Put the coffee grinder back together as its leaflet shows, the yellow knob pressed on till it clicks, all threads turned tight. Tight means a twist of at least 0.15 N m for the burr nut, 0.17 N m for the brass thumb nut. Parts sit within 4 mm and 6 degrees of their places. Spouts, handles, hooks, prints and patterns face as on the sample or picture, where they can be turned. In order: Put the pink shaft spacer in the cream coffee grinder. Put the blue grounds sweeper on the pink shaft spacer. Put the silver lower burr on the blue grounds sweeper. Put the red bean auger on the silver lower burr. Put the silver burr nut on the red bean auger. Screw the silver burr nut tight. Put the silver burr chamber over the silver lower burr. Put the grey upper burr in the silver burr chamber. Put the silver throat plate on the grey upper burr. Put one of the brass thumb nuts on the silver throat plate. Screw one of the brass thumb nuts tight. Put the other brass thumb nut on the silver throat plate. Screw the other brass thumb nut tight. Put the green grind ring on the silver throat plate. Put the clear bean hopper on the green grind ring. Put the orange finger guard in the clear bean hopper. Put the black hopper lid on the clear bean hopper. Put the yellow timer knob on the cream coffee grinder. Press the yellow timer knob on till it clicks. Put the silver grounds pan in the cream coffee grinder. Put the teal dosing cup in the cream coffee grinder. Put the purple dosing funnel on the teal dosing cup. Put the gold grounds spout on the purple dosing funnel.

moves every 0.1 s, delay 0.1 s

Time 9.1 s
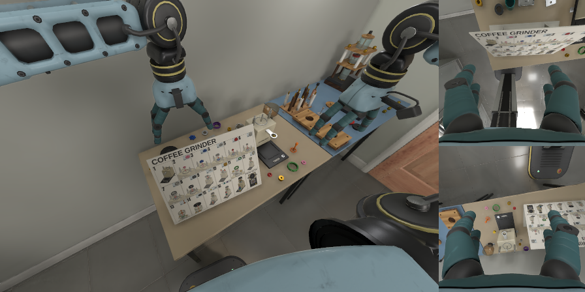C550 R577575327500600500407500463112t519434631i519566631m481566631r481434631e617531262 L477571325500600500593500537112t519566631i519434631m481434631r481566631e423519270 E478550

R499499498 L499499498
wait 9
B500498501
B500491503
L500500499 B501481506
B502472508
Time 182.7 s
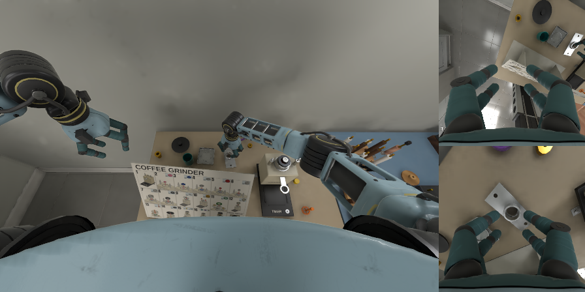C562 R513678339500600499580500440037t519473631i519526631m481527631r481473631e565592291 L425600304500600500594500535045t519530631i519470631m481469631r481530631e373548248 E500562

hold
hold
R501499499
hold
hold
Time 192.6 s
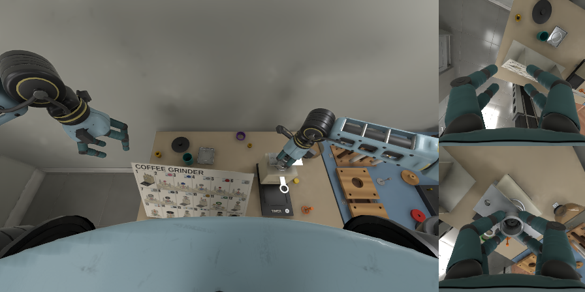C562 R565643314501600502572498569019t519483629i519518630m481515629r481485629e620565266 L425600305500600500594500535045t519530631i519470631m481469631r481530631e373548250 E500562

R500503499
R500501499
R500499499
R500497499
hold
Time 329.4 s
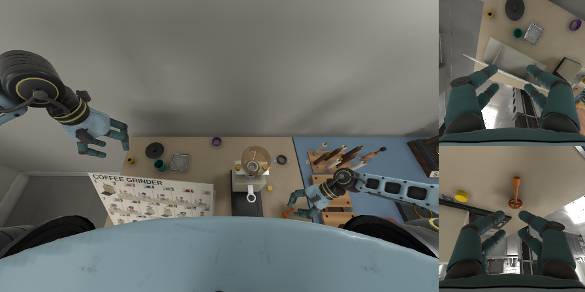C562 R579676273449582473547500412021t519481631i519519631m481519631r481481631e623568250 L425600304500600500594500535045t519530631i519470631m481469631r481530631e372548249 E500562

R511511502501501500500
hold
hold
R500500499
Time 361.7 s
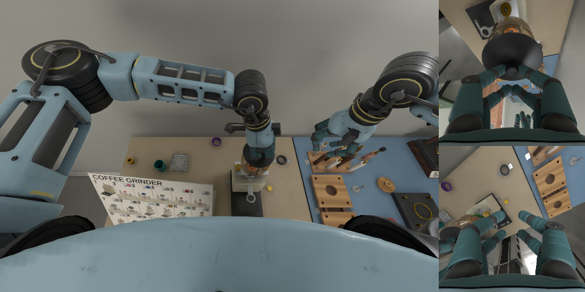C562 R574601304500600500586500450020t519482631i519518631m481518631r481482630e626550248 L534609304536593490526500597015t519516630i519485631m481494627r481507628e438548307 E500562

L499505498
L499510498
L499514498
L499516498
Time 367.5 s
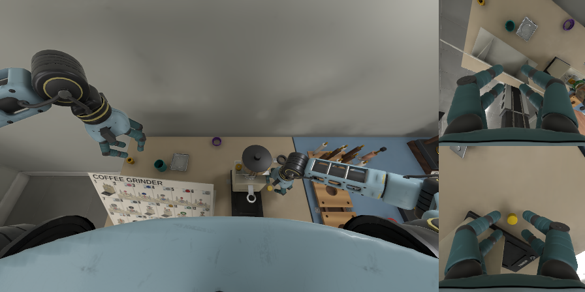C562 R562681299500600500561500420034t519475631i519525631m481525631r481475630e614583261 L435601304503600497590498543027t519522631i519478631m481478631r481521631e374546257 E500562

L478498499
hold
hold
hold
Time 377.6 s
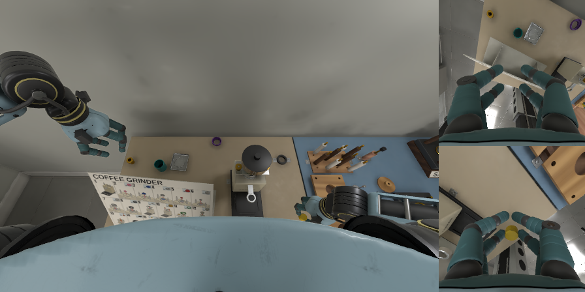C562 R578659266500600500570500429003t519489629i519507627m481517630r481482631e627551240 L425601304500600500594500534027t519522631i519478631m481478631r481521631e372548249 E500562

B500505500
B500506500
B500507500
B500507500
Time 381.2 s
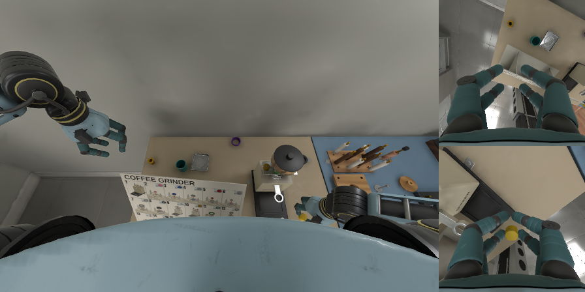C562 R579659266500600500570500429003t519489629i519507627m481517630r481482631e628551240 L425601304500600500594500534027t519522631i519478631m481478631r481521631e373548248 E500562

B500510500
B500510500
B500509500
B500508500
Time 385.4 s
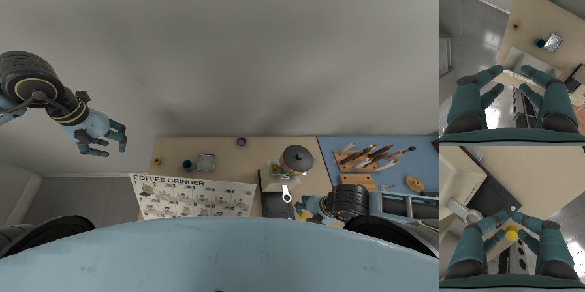C562 R579657267500600500570500429003t519489629i519507627m481517630r481482631e627549240 L425601304500600500594500534027t519522631i519478631m481478631r481521631e372548249 E500562

R501495498500499500500
R501509482
R501522470
R500536473
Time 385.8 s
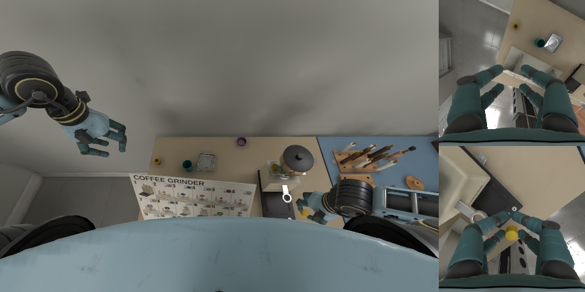C562 R579655268500600500571500429003t519489629i519507627m481517630r481482631e627548239 L425601304500600500594500534027t519522631i519478631m481478631r481521631e372548248 E500562

R500545484
R500550500
R500549512
R499540515
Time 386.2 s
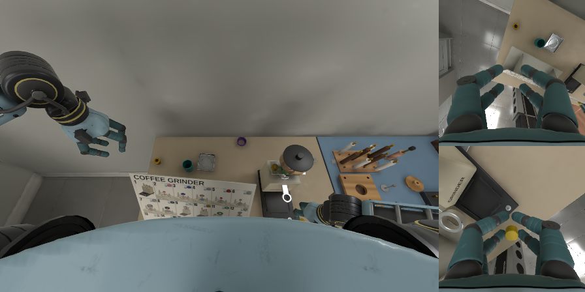C562 R579667262500600500571500429003t519489629i519507627m481517630r481482631e627556242 L425601304500600500594500534027t519522631i519478631m481478631r481521631e372548249 E500562

R499529513
R499516508
R500508503
hold
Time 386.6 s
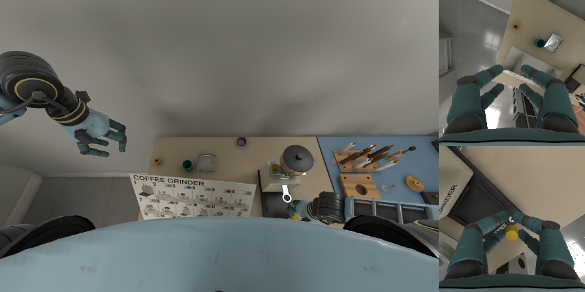C562 R579678266500600499571500430003t519489629i519507627m481517630r481482631e625566245 L425601304500600500594500534027t519522631i519478631m481478631r481521631e372548248 E500562

hold
hold
hold
hold
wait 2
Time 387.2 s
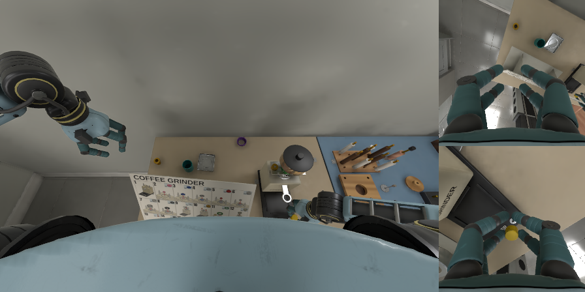C562 R579679267500600500571500430003t519489629i519507627m481517630r481482631e625566245 L425601304500600500594500534027t519522631i519478631m481478631r481521631e372548248 E500562

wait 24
R500502499
R500504498
R501509497501500500500
R501513496
R501515497
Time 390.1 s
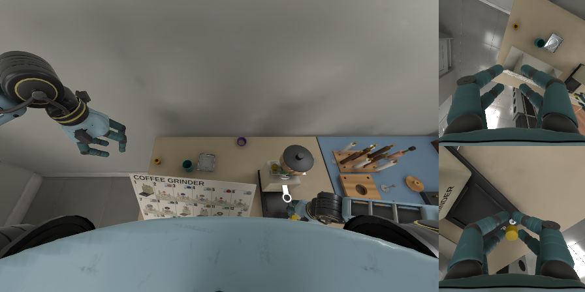C562 R579680266500600500571500429003t519489629i519507627m481517630r481482631e624567245 L425601304500600500594500534027t519522631i519478631m481478631r481521631e372548248 E500562

R500515498501500500500
R501512498
R500508498
R500504499
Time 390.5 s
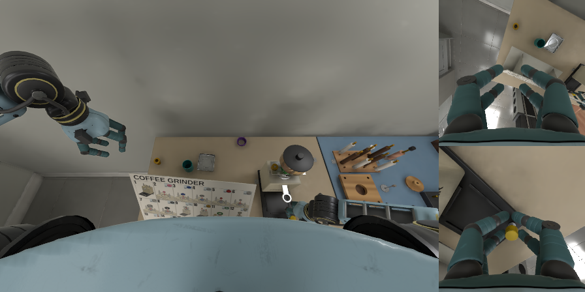C562 R579685266500600501571500430003t519489629i519507627m481517630r481482631e623570246 L425601304500600500594500534027t519522631i519478631m481478631r481521631e372548248 E500562

R500502499
hold
hold
hold
hold
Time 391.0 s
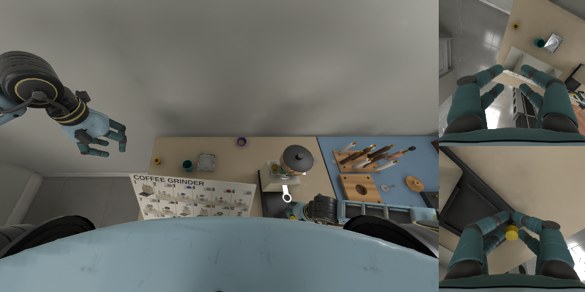C562 R579686266500600501571500430003t519489629i519507627m481517630r481482631e623571246 L425601304500600500594500534027t519522631i519478631m481478631r481521631e372548248 E500562

hold
R500500499
R500501499
R500503499
R500505499
R500506499
R500506499
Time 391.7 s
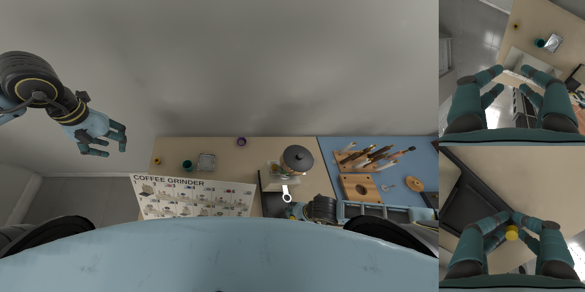C562 R580687266500600501571501430003t519489629i519507627m481517630r481482631e623572246 L425601304500600500594500534027t519522631i519478631m481478631r481521631e372548248 E500562

R500506499
R500505500
hold
hold
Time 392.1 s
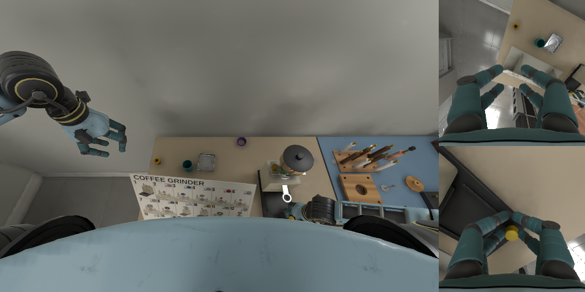C562 R579689266500600501571500430003t519489629i519507627m481517630r481482631e622573246 L425601304500600500594500534027t519522631i519478631m481478631r481521631e372548249 E500562

hold
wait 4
R501501499500502500500t500503498i500496498m500485494r500515494
R501502499500504500500t500512494i500483491m500471485r500528486
R501503498500507500500t500521487i500471479m500459471r500541472
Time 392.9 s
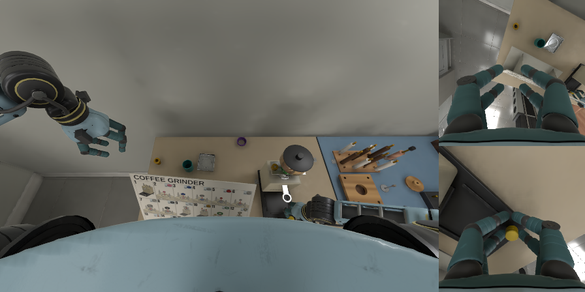C562 R579689266500600501571500429001t519489628i519507626m481517630r481482630e622574246 L425601304500600500594500534027t519522631i519478631m481478631r481521631e372548249 E500562

R502505498500510500500t500516490i500476483m500461473r500539474
R502506498500512500500t500510494i500485490m500468481r500532482
R502506498500512500500t500503498i500494496m500476489r500523489
R502506498500511500500t500497501i500503501m500485495r500514495
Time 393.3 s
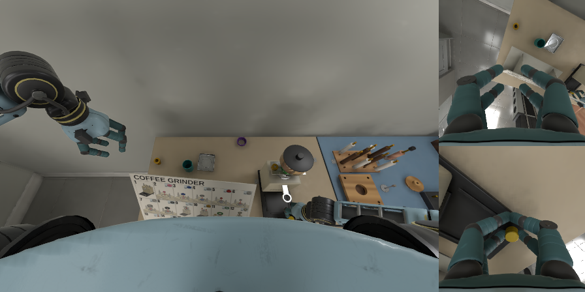C562 R580690266500600501564500423000t519492626i519502625m481516630r481483630e622574246 L425601304500600500594500534027t519522631i519478631m481478631r481521631e373548249 E500562

R502506498501509499500t500491503i500512504m500495499r500505499
R501506498501506499500t500490504i500515505m500499500r500501500
R501506499t500498501i500504501m500490497r500509497
R501505499t500514494i500481490m500473487r500527487
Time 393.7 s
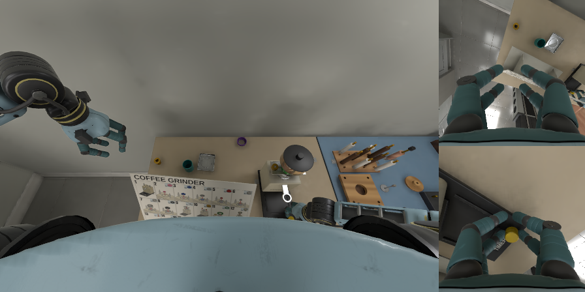C562 R580690265500600501556501417014t519483630i519513628m481517630r481482630e622575246 L425601304501600500594500534027t519522631i519478631m481478631r481521631e373548249 E500562

Rt500526485i500465475m500460473r500541473
Rt500522486i500470477m500459471r500541471
Rt500514491i500480485m500462474r500538475
Rt500508495i500488492m500469482r500531482
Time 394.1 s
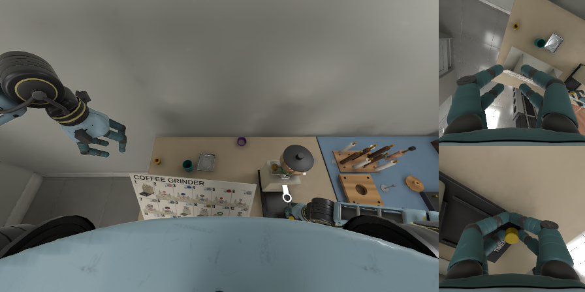C562 R580691265500600501555501417000t519493626i519502623m481515629r481484629e622575246 L425601304501600500594500534027t519522631i519478631m481478631r481521631e373548249 E500562

R501503499500500500500t500502499i500496498m500476489r500524489
R501502499t500496502i500505502m500485495r500515495
R501501499t500491504i500514505m500495499r500505499
R501500499t500489504i500516506m500499500r500501500
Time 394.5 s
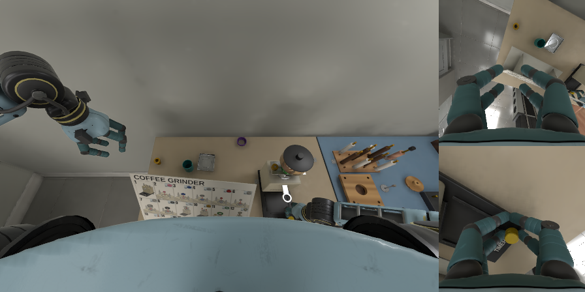C562 R580691265500600501555500416000t519489627i519505624m481516629r481483630e622575246 L425601304501600500594500534027t519522631i519478631m481478631r481521631e373548249 E500562

R501499499t499500500i500501501m500487496r500513496
Rt500517492i500478488m500470484r500531484
Rt500527484i500464474m500458471r500542471
Rt500520488i500472479
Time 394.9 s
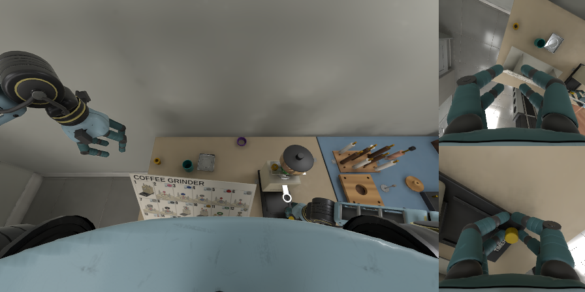C562 R580690265500600501555500416000t519493625i519502623m481515630r481483630e622574245 L425601304500600500594500534027t519522631i519478631m481478631r481521631e372548249 E500562

Rt500512493i500482487m500463476r500537476
Rt500506497i500490494m500470483r500530483
Rt500501500i500498499m500478490r500522490
Rt500494503i500507503m500487495r500513495
Rt500489504i500515506m500497499r500504499
Rt500489504i500516506m500499500r500501500
Rt500492503i500513505m500501500r500500501
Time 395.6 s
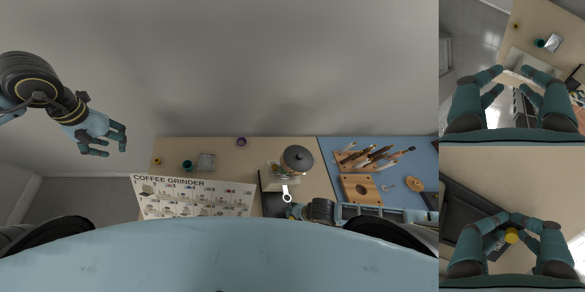C562 R580690265500600501555500416006t519486628i519508625m481516630r481482630e622574245 L425601304500600500594500534027t519522631i519478631m481478631r481521631e372548249 E500562

R499500499t500495502i500509503m500503501r500498501
R497499498t500496501i500506502m500504501r500497501
R495498496t500498500m500504500r500497500
R492496494i500501500m500503500r500497500
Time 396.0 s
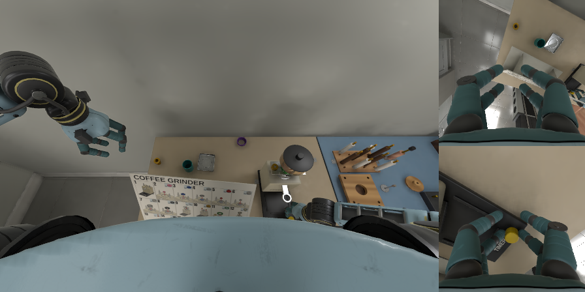C562 R580690265500600501555500417028t519478631i519522630m481519631r481481631e622574245 L425601304500600500594500534027t519522631i519478631m481478631r481521631e372548249 E500562

R489494492m500501500
R486493491t500500501
R485493491
R486493491t500501500
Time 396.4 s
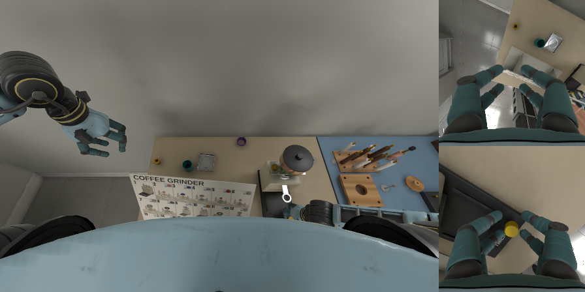C562 R577689263500600501555501416029t519477631i519523631m481522631r481478631e622575245 L425601304500600500594500534027t519522631i519478631m481478631r481521631e372548248 E500562

R487493491i500499500
R489494492
R492495493
hold
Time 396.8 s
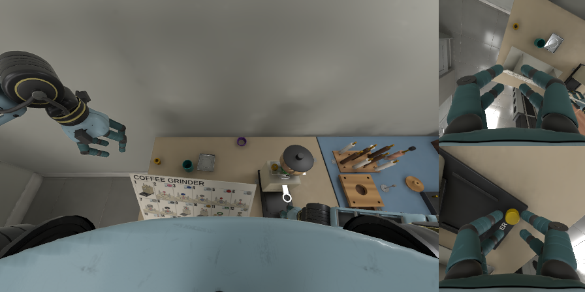C562 R573687261500600501555500417028t519478631i519522630m481522631r481478631e622575244 L425601304500600500594500534027t519522631i519478631m481478631r481521631e372548248 E500562

Ri500500501
hold
hold
Rt500504500i500496500m500497500r500503500
Rt500505500i500494500m500495500r500505500
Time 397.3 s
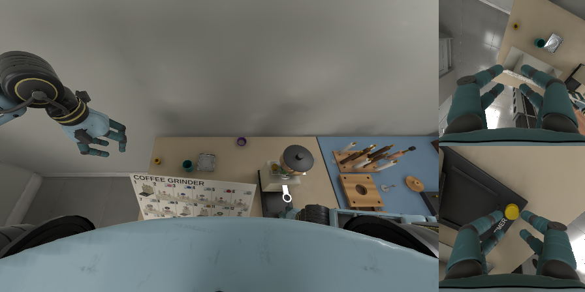C562 R572686260500600501555500417028t519478631i519522631m481522631r481478631e622575244 L425601304500600500594500534027t519522631i519478631m481478631r481521631e372548249 E500562

Rt500505500
Rt500505500i500495500m500495500r500505500
Rt500504500i500496500m500495500r500505500
Rt500503498i500494497m500495498r500505498
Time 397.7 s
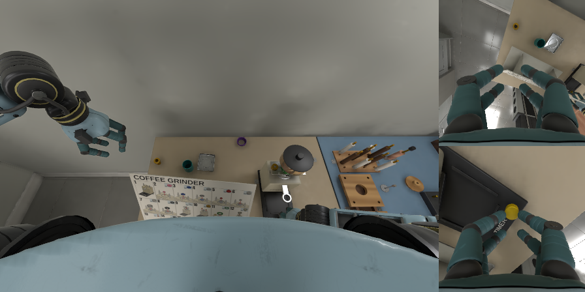C562 R572686260500600501555500417017t519484631i519517631m481517631r481483631e622575244 L425601304500600500594500534027t519522631i519478631m481478631r481521631e372548249 E500562

Rt500505497i500491496m500494497r500507497
Rt500506498i500489497m500493498r500507498
hold
Ri500493498
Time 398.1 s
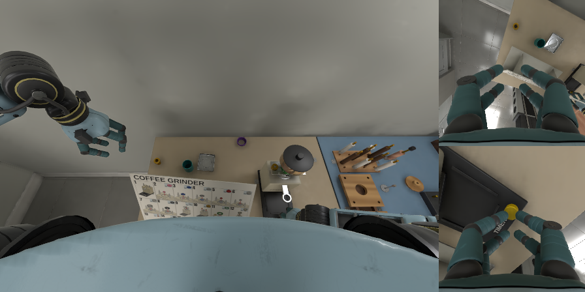C562 R572686260500600501555500416010t519487630i519513630m481510629r481490629e622575244 L425601304500600500594500534027t519522631i519478631m481478631r481521631e372548249 E500562

hold
Ri500493497
hold
hold
